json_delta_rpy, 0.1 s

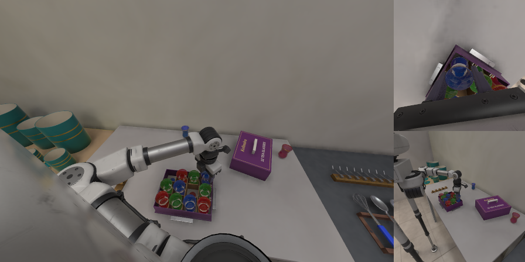R 540 157 96, 0 0 -100, -40 -92 0, 50. Base. Camera 244 41 627, 66 37 -65, 49 -87 0

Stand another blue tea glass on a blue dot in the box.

{"arm": {"position": {"x": 0.3, "y": 0.1, "z": -6.6}, "rotation": {"roll": 0.0, "pitch": 0.2, "yaw": 0.0}, "grip": 0.38}}
